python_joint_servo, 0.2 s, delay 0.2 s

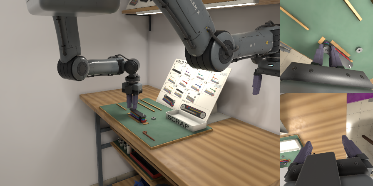R joints 39 -3 -5 61 2 -100 3, 636 -194 224, 0 0 -100, 0 -100 0, 94. L joints -1 0 29 91 -69 -90 -110, 370 347 63, 0 0 -100, 50 -87 0, 21. Torso joints 650. Base. Camera -161 -628 452, 49 83 -28, 86 -51 0
right.servo_j([0.680, -0.055, -0.080, 1.067, 0.043, -1.749, 0.054])
right.gripper.move(0.094)
left.servo_j([-0.013, -0.007, 0.507, 1.586, -1.203, -1.574, -1.921])
left.gripper.move(0.021)
torso.move(0.650)
base.move(0.000, 0.000, 0.000)

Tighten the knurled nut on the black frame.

right.servo_j([0.679, -0.055, -0.080, 1.069, 0.043, -1.750, 0.054])
left.servo_j([-0.009, 0.000, 0.509, 1.580, -1.248, -1.570, -2.260])
left.gripper.move(0.035)
